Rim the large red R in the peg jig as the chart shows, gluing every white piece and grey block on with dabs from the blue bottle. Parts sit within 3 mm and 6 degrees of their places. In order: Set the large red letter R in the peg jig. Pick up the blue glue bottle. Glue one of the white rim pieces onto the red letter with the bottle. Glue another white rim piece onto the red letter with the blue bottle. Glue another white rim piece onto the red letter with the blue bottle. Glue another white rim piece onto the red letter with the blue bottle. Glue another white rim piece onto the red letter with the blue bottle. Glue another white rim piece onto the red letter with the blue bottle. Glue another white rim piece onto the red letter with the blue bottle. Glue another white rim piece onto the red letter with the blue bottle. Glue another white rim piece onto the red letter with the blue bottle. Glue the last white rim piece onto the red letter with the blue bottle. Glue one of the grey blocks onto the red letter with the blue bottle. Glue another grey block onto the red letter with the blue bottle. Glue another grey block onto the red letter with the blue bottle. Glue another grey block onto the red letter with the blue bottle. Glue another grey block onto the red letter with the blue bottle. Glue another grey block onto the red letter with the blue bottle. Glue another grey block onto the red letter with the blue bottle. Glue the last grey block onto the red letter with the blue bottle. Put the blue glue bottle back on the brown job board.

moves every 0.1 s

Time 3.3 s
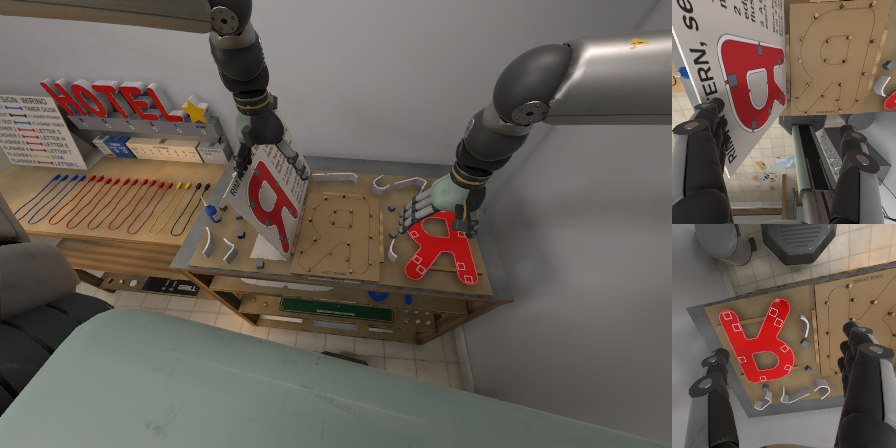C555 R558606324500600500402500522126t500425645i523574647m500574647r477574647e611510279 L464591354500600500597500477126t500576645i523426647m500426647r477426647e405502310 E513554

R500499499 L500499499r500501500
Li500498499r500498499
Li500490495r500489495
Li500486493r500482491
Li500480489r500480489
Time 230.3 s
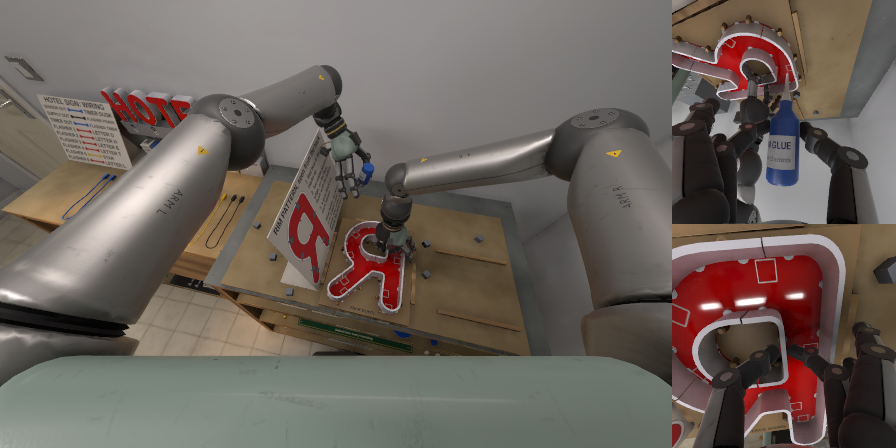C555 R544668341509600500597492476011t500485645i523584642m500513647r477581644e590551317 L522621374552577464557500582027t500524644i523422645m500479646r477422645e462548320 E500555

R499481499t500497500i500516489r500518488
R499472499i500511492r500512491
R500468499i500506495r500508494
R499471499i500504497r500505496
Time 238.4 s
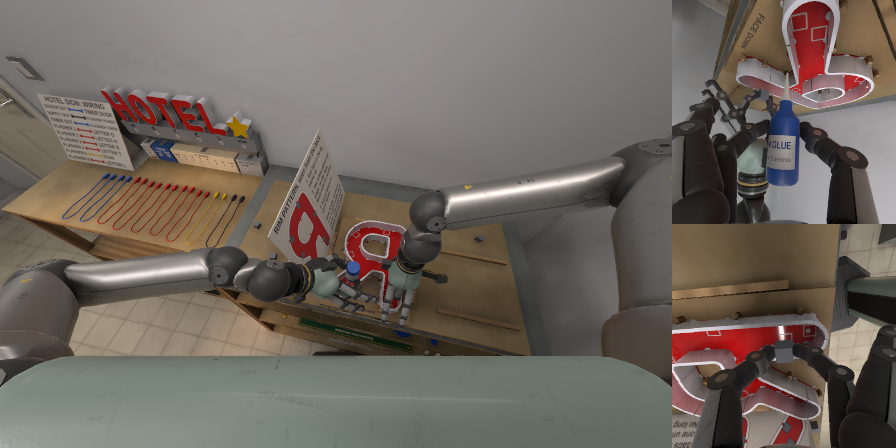C555 R544658307500600500477500403018t500481645i523601631m500517647r477599632e609556308 L512639307572563530462499592027t500524644i523422645m500479646r477422645e382595282 E500555

hold
hold
R500500499
R501500499 L501500499
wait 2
L500499499
hold
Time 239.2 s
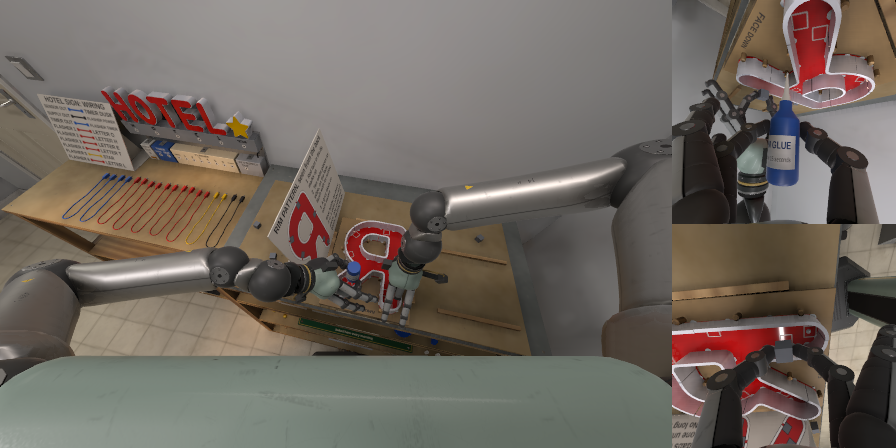C555 R544659307500600500477500403018t500481645i523601631m500517647r477599632e609556308 L512640307572563530462499592027t500524644i523422645m500479646r477422645e382595282 E500555

R499503499
R499509498500502501500
R500515497
R500517498500501501500
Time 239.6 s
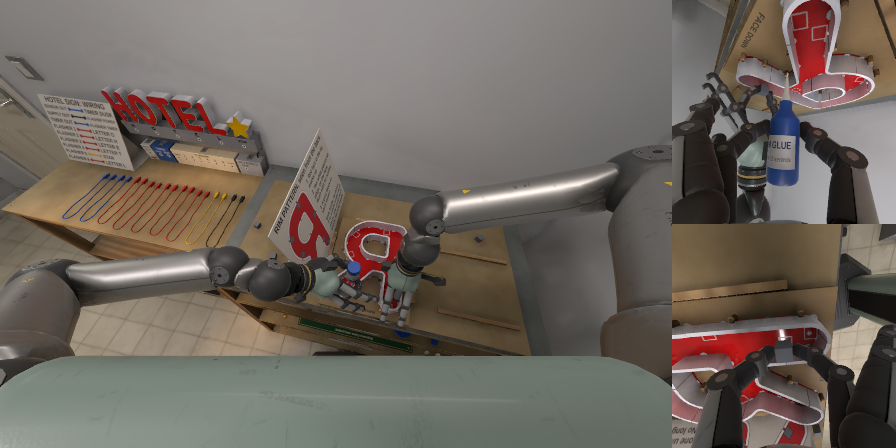C555 R544662307499600500475500403018t500481645i523601631m500517647r477599632e609559307 L512639308572563530462499592027t500524644i523422645m500479646r477422645e382595282 E500555

R500516498
R500513498
R500511499
R500508499
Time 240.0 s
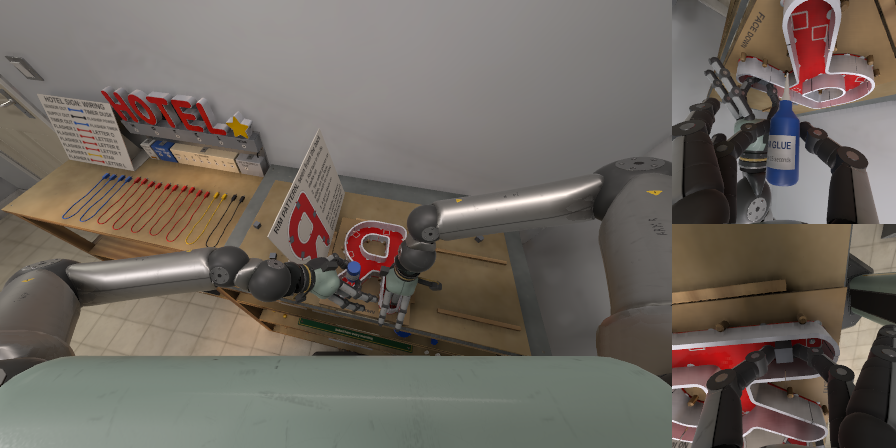C555 R544669307498600500475499403018t500481645i523601631m500517647r477599632e609563307 L512639308572563530462499592027t500524644i523422645m500479646r477422645e382595282 E500555

R500505499
hold
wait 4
R500500499t500501500m500499500r500501499
Rt500501500m500499500r500501500
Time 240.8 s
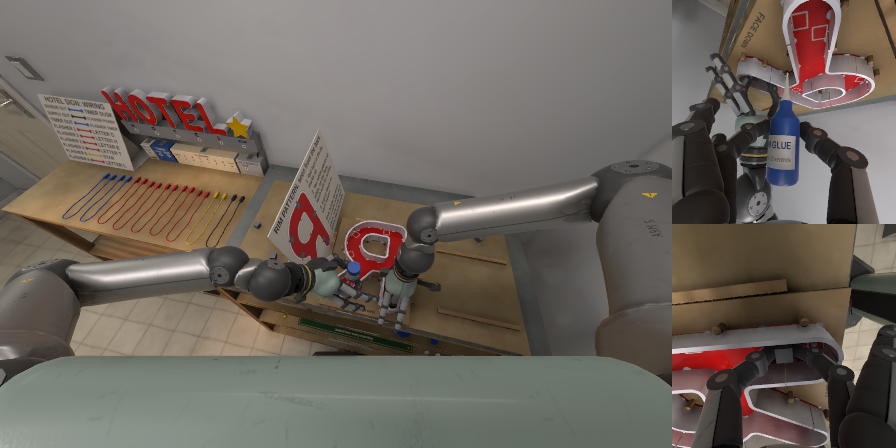C555 R544670307498600500475499403018t500481645i523601631m500517647r477599633e608564307 L512640308572563530462499592027t500524644i523422645m500479646r477422645e382595282 E500555

Rt500499500m500501500
Rr500501499
Rt500498500m500502500r500500501
Rt500498500r500501500
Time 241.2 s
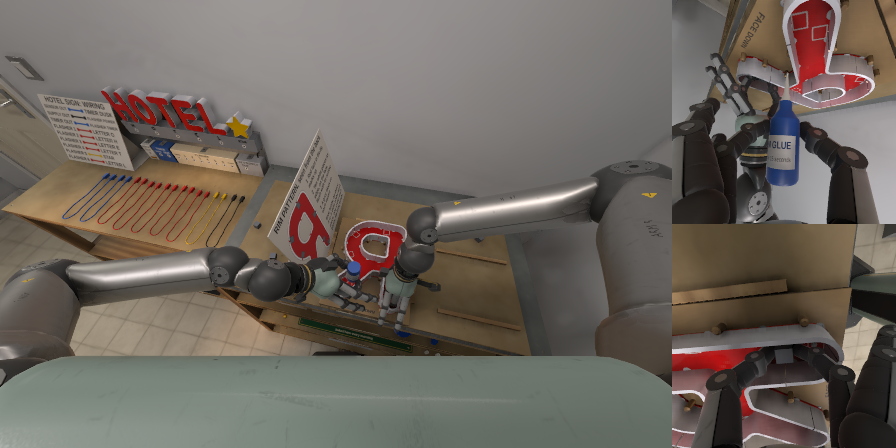C555 R544670307498600500475499403020t500480645i523601631m500518647r477599632e608564307 L512640308572563530462499592027t500524644i523422645m500479646r477422645e382595282 E500555

Rt500495500m500505500
R499498499t500492500i500501499m500508500r500502499
R500495499t500490500m500510500r500503498
R500492499t500489500i500502498m500511500r500503498e500491502
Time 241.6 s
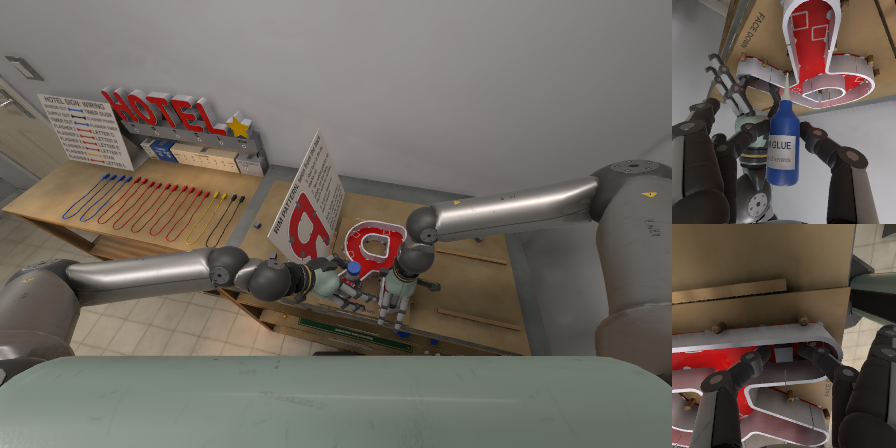C555 R544669307498600500475499403034t500474645i523600631m500525647r477601631e609564307 L512639308572563530462499592027t500524644i523422645m500479646r477422645e382595282 E500555

R500488499t500488500m500511500e500489502
R500486499t500487500m500512500
R500486498t500487500m500512500r500501499
R500488497t500487500i500503497m500512500
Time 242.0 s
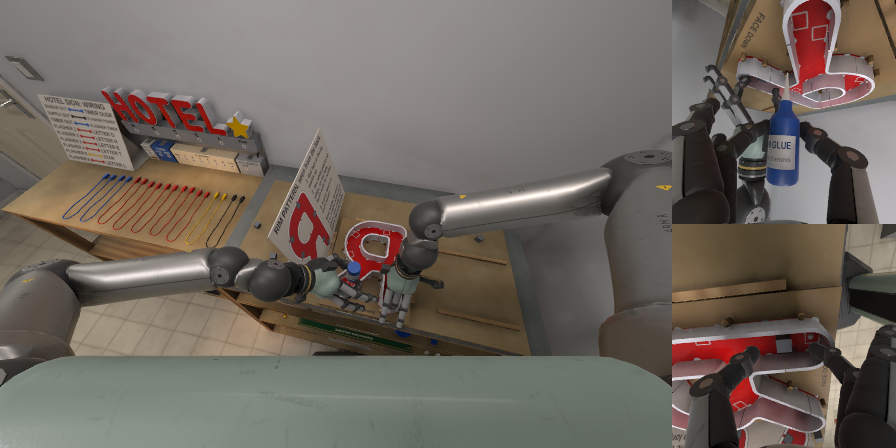C555 R544664307498600500475499403061t500460645i523600631m500538647r477601631e609560307 L512640308572563530462499592027t500524644i523422645m500479646r477422645e382595282 E500555

R498491494499500500500t500490499m500510499
R497494492498500500500r500502498
R497497491497499500500
R497498490497499500500t500498500m500501500
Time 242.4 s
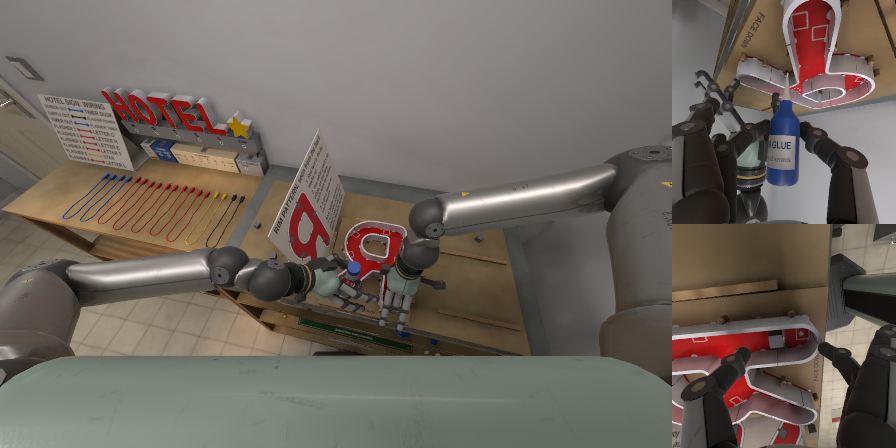C555 R543662304498600497476497403079t500451645i523600631m500548646r477601631e608559308 L512640308572563530462499592027t500524644i523422645m500479646r477422645e382595282 E500555

R498499491498499500500
R498499492498499500500
R499499495
hold
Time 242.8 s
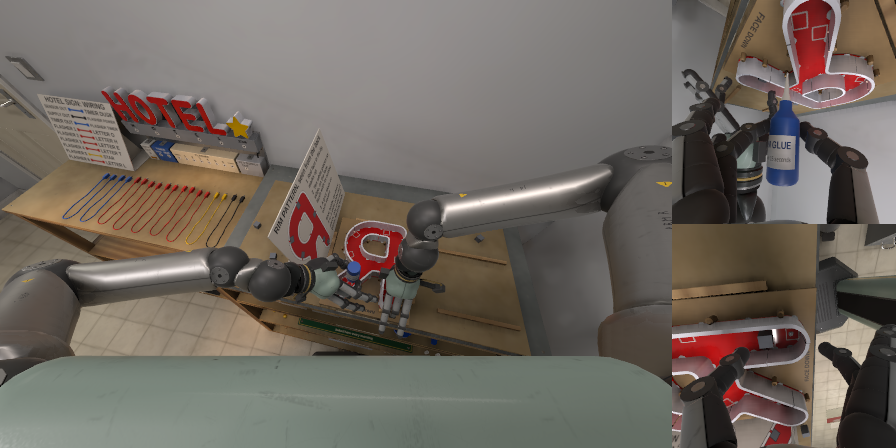C555 R542661301498600494477494403081t500450645i523600631m500548647r477601631e608559308 L512640308572563530462499592027t500524644i523422645m500479646r477422645e382595282 E500555

R500499499
hold
R500501499
R500509498
R500517498
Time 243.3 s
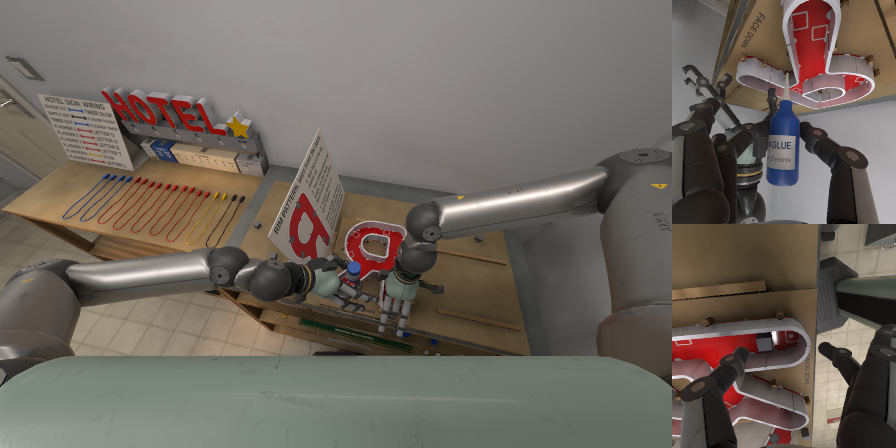C555 R542664301498600494477494403081t500450645i523600631m500548647r477601631e608560308 L512640308572563530462499592027t500524644i523422645m500479646r477422645e382595282 E500555

R500519498
R500516498
R498509495500501500500
R498503492
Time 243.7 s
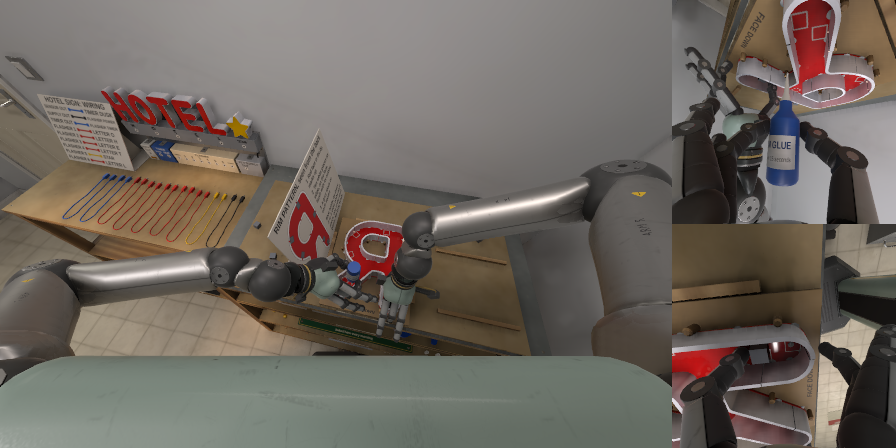C555 R541670300498600494476494403081t500450645i523600631m500548647r477601631e606565308 L512640307572563530462499592027t500524644i523422645m500479646r477422645e382595282 E500555

R498500490
R498499490
R498499491
R498499491
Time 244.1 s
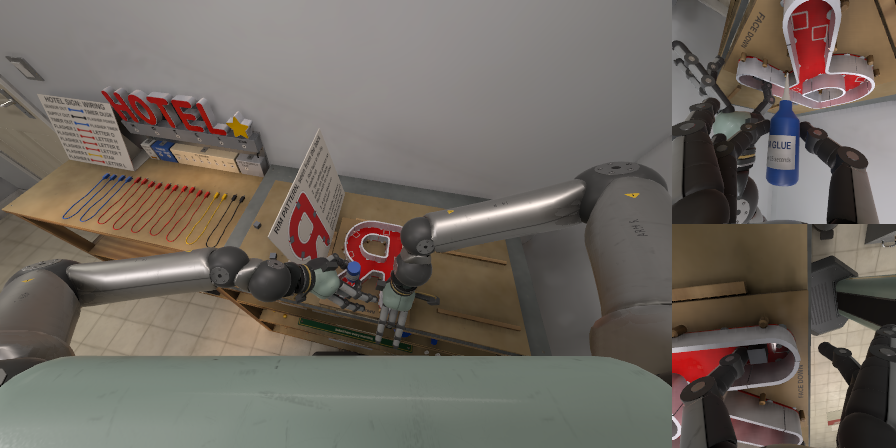C555 R540670296499600494476494403081t500450645i523600631m500548647r477601631e606566308 L512640308572563530462499592027t500524644i523422645m500479646r477422645e382595282 E500555

R498499491
R498499492
R499500495
hold
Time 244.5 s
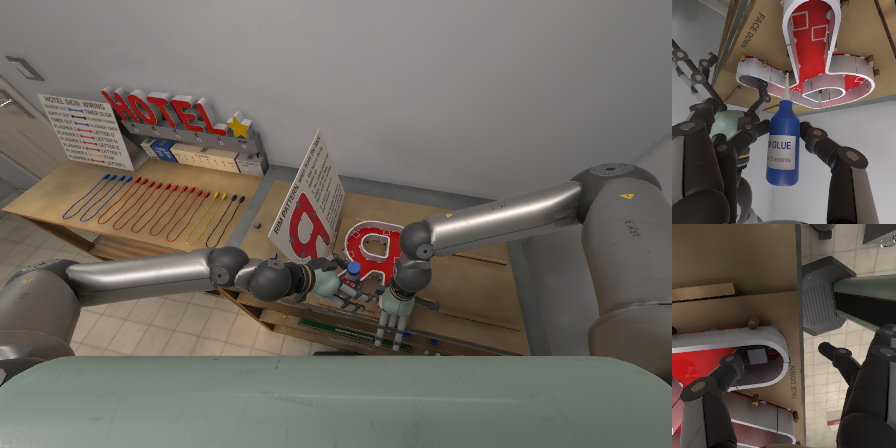C555 R540670294499600494476494403081t500450645i523600631m500548647r477601631e605567309 L512640308572563530462499592027t500524644i523422645m500479646r477422645e382595282 E500555

R500499499
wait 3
R500500501
R501500502
R501499501
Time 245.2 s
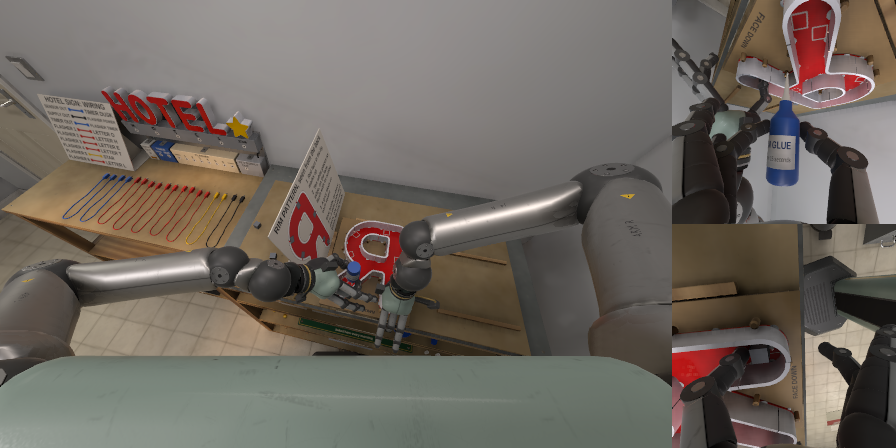C555 R540670294499600494476494403081t500450645i523600631m500548647r477601631e605567309 L512640308572563530462499592027t500524644i523422645m500479646r477422645e382595282 E500555

R501499500501499500500
R501499498
hold
R499499495
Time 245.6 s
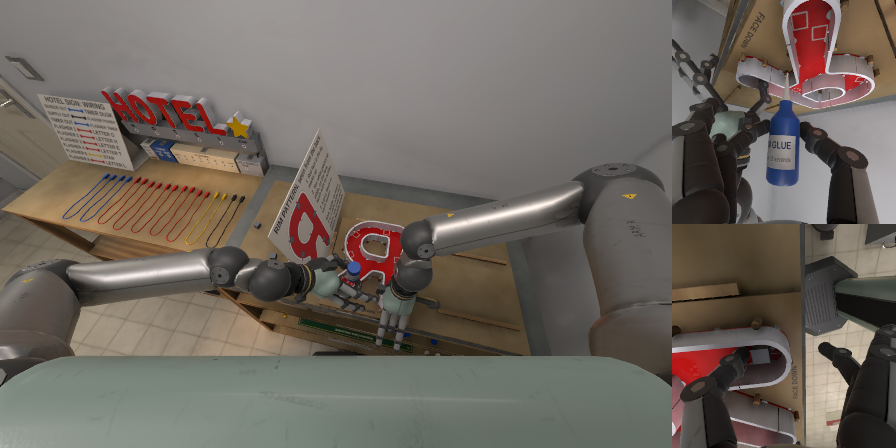C555 R540670294499600495477495403081t500450645i523600631m500548647r477601631e605567308 L512640308572563530462499592027t500524644i523422645m500479646r477422645e382595282 E500555

R498499493
R498500492e495499503
R498500492
R498499493
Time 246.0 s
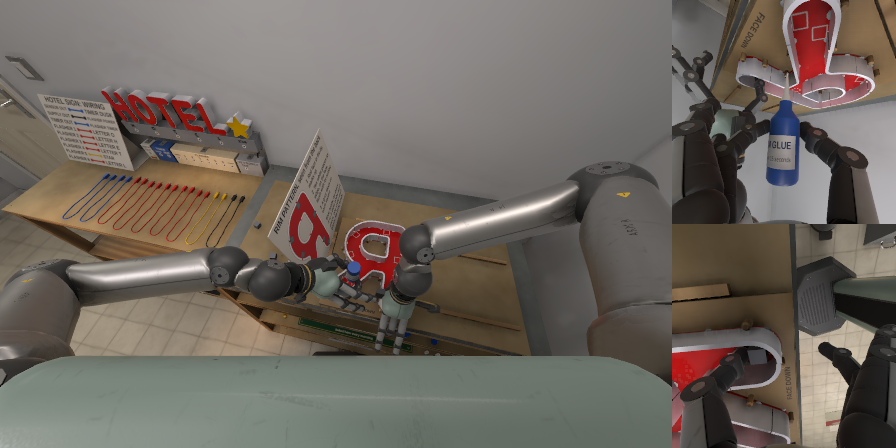C555 R539670291499600495477495403081t500450645i523600631m500548647r477601631e604567309 L512640308572563530462499592027t500524644i523422645m500479646r477422645e382595282 E500555

R499499493
hold
R500500498
hold
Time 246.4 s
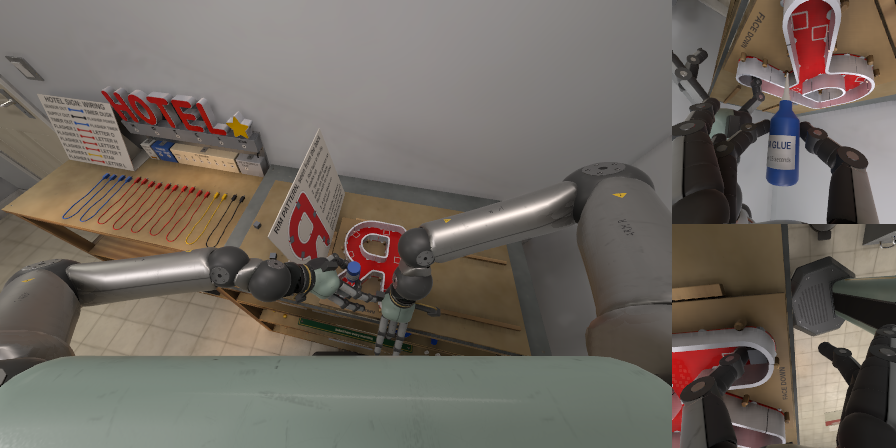C555 R539670290499600495477494403081t500450645i523600631m500548647r477601631e603567310 L512640308572563530462499592027t500524644i523422645m500479646r477422645e382595282 E500555

hold
hold
R501493506t500504500i500502498m500496500r500502498
R503485512t500508500m500493500
R503471509t500511500m500490500
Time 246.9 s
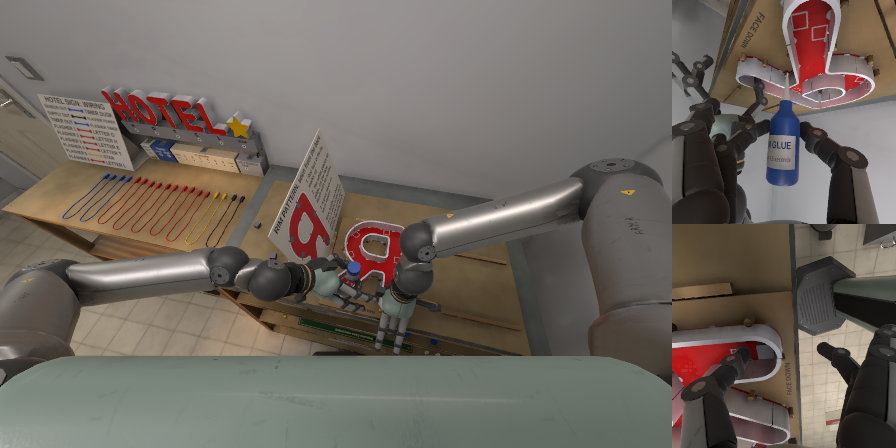C555 R540667293499600495477494403075t500453645i523600632m500545647r477600631e605565309 L512640308572563530462499592027t500524644i523422645m500479646r477422645e382595282 E500555

R501460502t500510500m500489500
R500463499m500488500
R500473499t500508500m500488500
R500485500t500509500m500488500
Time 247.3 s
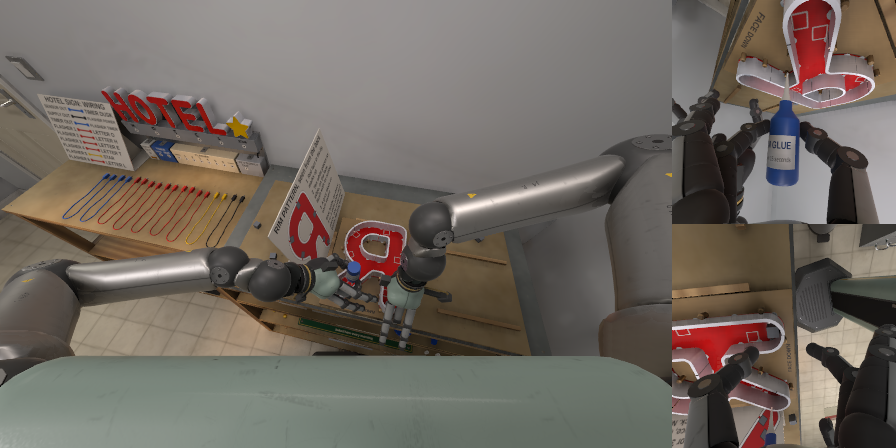C555 R540652293498600495477495403052t500462645i523600632m500532647r477600631e607555310 L512640308572563530462499592027t500524644i523422645m500479646r477422645e382595282 E500555

R500495499t500511500m500495500
Rt500511500m500495500
Rt500501500r500502498
Rt500499500i500502498m500496500r500501499
